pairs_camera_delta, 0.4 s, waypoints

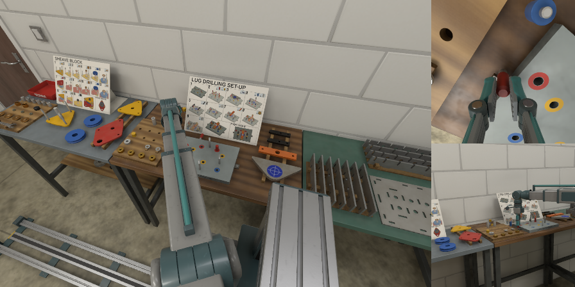R -199 0 1028, 0 70 72, 94 -25 24, 15. Base. Camera 786, 0 -70 -72

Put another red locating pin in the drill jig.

position x=+29 y=-28 z=-28 rotation rx=+0.0 ry=-3.2 rz=-3.3 grip=-7
